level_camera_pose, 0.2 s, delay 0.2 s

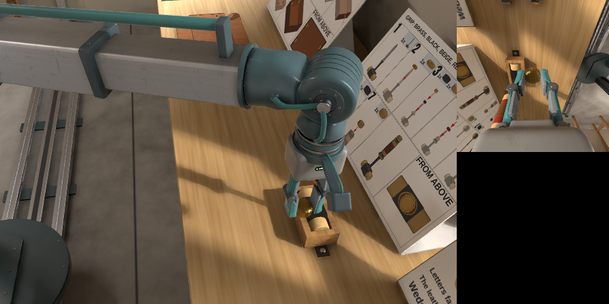R 129 541 426, 0 100 0, -98 0 -21, 28. Camera 703, 1 71 70, 100 -2 0
R532635356500600500402500479028

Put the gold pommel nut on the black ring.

R534614360500600500436500423019
